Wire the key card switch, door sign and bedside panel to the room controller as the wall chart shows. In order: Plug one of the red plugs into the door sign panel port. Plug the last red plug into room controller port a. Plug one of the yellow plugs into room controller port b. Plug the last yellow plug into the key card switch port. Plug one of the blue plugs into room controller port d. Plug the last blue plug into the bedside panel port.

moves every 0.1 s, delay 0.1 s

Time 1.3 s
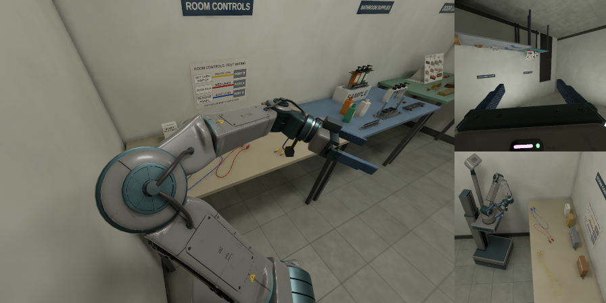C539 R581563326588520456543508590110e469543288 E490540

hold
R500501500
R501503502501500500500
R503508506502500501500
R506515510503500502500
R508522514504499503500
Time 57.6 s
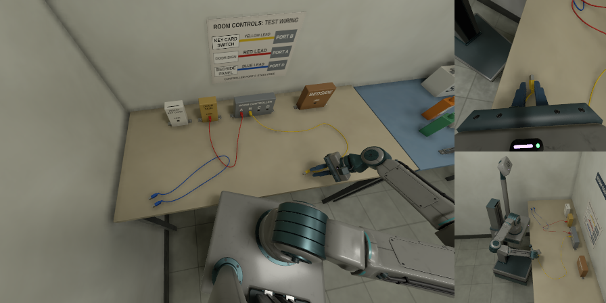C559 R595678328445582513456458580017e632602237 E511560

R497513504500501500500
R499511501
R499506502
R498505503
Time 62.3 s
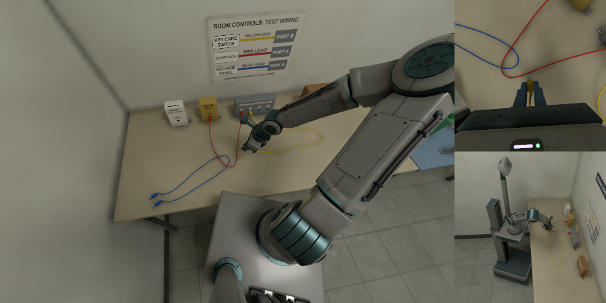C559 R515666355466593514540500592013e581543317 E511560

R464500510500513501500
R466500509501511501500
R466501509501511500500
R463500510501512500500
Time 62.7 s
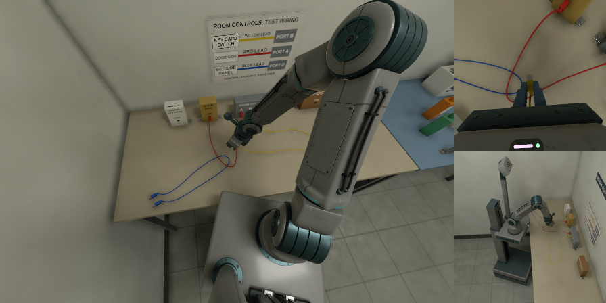C559 R499667360468592520556501583013e550535320 E511560

R462499511501513500500
R460500511501514500500
R452501513501516501500
R444502515501518501500
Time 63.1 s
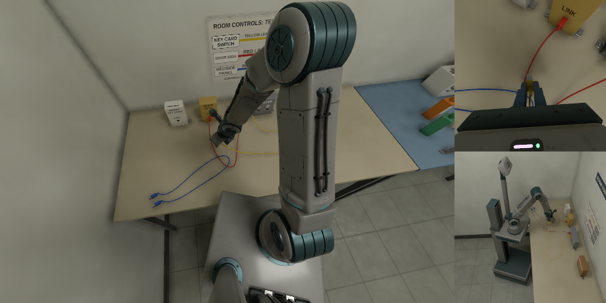C559 R484667364472592527570500571013e524534317 E511560

R439502516501520501500
R437501517502521500500
R437502519502521500500e438525480
R439504521502521500500e443530483
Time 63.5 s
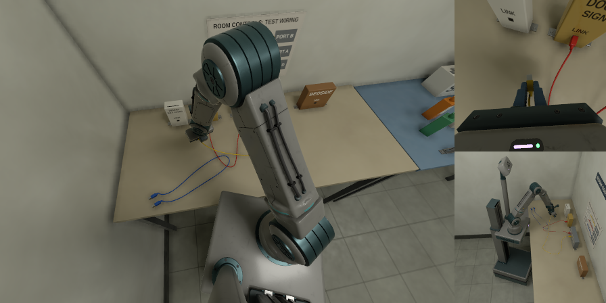C559 R459668371480592535588501548013e500540312 E511560

R448510527502519501500e453536494
R459514534502517501500
R476516533501512500500
R489514526500507500500
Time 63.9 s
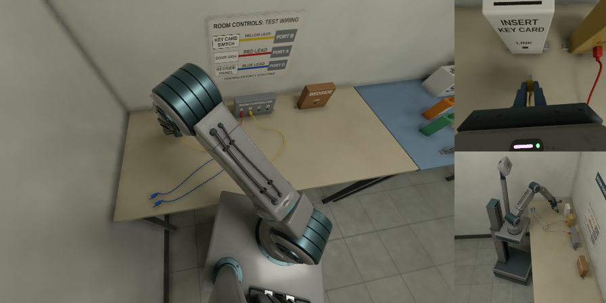C559 R437671383490591541598500522013e480554310 E511560

R499508515
hold
hold
hold
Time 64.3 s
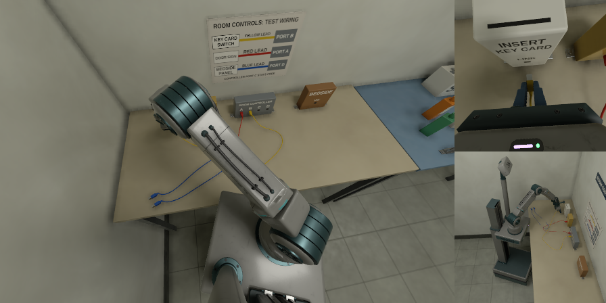C559 R435675390493591542599500516013e477561314 E511560

R499500505
R497500510
R497500513
R497499512
